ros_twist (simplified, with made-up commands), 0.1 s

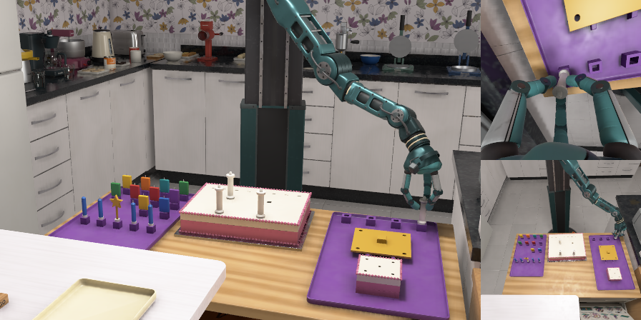R 475 426 82, 9 10 -99, -82 -55 -13, 20, tips 0 -17 152, 16 9 153, -16 9 153. Base. Camera 1989 38 653, -95 -7 -29, -8 100 1

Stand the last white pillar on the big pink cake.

twist: {linear: {x: 0.003, y: -0.001, z: -0.007}, angular: {x: 0.00, y: 0.00, z: 0.00}}
gripper: {position: 0.000}
thumb: {thumb_x: 0.000, thumb_y: 0.025, thumb_z: 0.004}
index: {index_x: -0.015, index_y: -0.012, index_z: 0.007}
middle: {middle_x: 0.019, middle_y: -0.012, middle_z: 0.008}
cmd_vel: {linear: {x: 0.000, y: 0.000}, angular: {z: 0.00}}
